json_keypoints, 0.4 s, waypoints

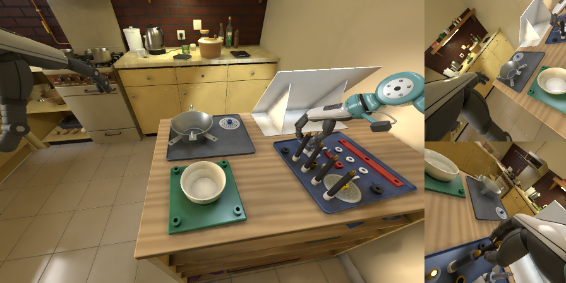R 566 -299 971, 2 3 -100, 64 76 3, 23, tips 15 27 124, 24 66 126, 6 65 125. L 383 238 1162, 0 0 -100, -99 14 0, 96, tips 15 37 106, 21 -130 107, 4 -131 108. Base. Camera 180 3 1299, 74 2 -67, 3 -100 0
{"right": {"points": [563.4, -302.5, 1090.9, 552.1, -315.9, 970.2, 580.0, -282.8, 971.7], "thumb": [15.2, 27.4, 124.1], "index": [24.0, 66.0, 125.5], "middle": [6.1, 65.4, 125.5]}, "left": {"points": [382.9, 237.5, 1282.2, 325.6, 246.3, 1162.2, 440.4, 229.8, 1162.2], "thumb": [14.8, 36.8, 105.8], "index": [21.2, -129.6, 107.0], "middle": [4.2, -130.8, 108.4]}, "base": [0.0, 0.0, 0.000]}

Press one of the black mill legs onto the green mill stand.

{"right": {"points": [562.7, -302.9, 1064.9, 556.5, -310.4, 944.4, 574.6, -288.8, 945.5], "thumb": [15.3, 34.3, 124.1], "index": [24.0, 56.2, 125.6], "middle": [6.1, 56.7, 125.5]}, "left": {"points": [382.8, 237.4, 1282.2, 325.5, 246.2, 1162.2, 440.3, 229.7, 1162.3], "thumb": [14.8, 36.9, 105.7], "index": [21.1, -129.6, 107.0], "middle": [4.2, -130.8, 108.3]}, "base": [0.0, -0.2, 0.000]}
